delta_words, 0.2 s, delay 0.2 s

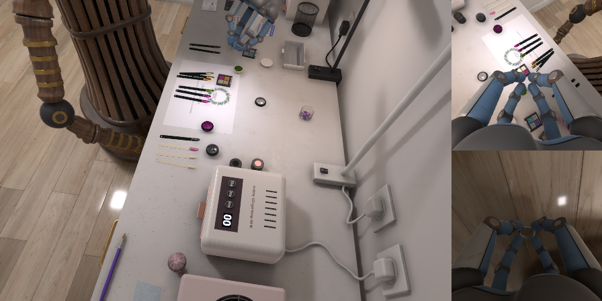R -257 1402 724, 0 100 0, -42 0 91, 33, tips 0 -26 178, 26 0 178, 0 27 178, -26 0 178. L 72 570 773, -48 76 -43, -86 -49 9, 15, tips 0 17 179, 17 0 179, 0 -17 179, -17 0 179. Camera 1442, 6 84 54, 100 -7 0

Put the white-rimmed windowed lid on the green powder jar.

R up 7 close 14t500505498i491500496m500492496r507500497 L right 0 tipaway 0 open 1t500499500i500500500m500500500r500500500
